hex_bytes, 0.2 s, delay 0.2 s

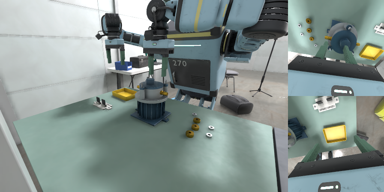R -164 89 780, 0 100 0, -76 0 65, 110. L 53 103 526, 0 100 0, -76 0 65, 50. Base. Camera 311, 0 36 93, 100 1 0

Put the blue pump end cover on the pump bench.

8008008008008008000008088577F98008008008B9800800800
